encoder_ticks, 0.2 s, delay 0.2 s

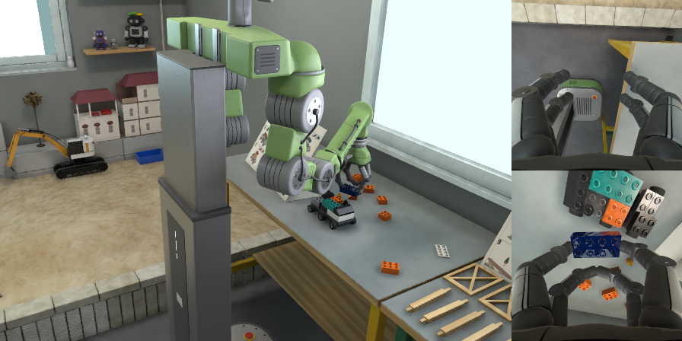R joints -24 -14 71 61 112 157 26, 457 -29 112, 2 1 -100, -35 94 0, 57, tips 19 -37 146, 18 36 146, -18 5 139, -18 -6 140. L joints 81 -20 73 55 127 139 -133, 147 593 59, 0 0 -100, 100 2 0, 72, tips 18 44 147, 18 -44 146, -18 -43 147, -18 43 147. Torso joints 693. Base. Camera -559 -1125 798, 46 79 -40, 87 -49 2
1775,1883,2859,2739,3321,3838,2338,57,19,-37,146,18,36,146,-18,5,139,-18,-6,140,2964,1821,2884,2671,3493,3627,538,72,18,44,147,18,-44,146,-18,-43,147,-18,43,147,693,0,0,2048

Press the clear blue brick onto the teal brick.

1729,1651,3023,2805,3282,3879,2588,42,19,-4,136,18,-9,129,-18,-7,133,-18,6,133,2962,1822,2884,2670,3492,3628,539,72,18,44,147,18,-44,146,-18,-44,147,-18,44,147,692,0,0,2048
